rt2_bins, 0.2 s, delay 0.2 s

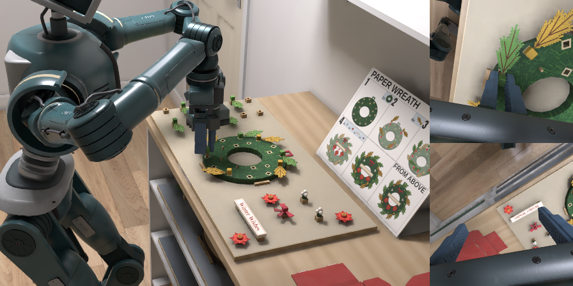R 363 -234 1150, 0 0 -100, 0 100 0, 110. L 380 131 903, 0 -2 -100, 91 42 0, 12. Base. Camera 373 -1370 1778, 2 87 -50, 100 0 3

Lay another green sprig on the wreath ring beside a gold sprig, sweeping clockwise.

0 128 128 128 128 128 128 0 128 128 124 128 128 128 229 128 128 128
